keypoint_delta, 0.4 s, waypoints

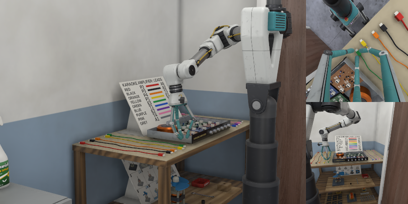R 134 454 1997, 15 99 -7, -94 16 29, 20, tips 0 -17 199, 13 7 199, -14 8 199. Base. Camera 1345, 0 15 99, 100 0 0

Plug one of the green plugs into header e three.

R505505497480504483487501516t500499501i502502501m499500501
